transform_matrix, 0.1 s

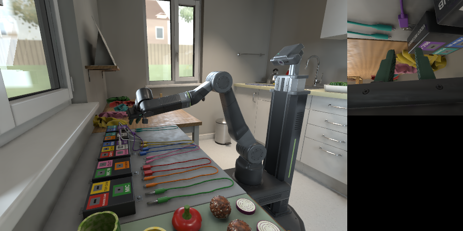R 671 -250 829, 24 -66 -71, 94 34 0, 30. Base. Camera 712 714 1103, -27 -93 -25, -96 28 -2
matrix: -0.238 0.942 0.237 0.671 0.670 0.336 -0.663 -0.250 -0.704 0.001 -0.711 0.829; gripper: 0.030
base: 0.000 0.000 0.000

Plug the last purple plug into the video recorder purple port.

matrix: -0.236 0.942 0.239 0.673 0.661 0.336 -0.671 -0.252 -0.712 0.000 -0.702 0.820
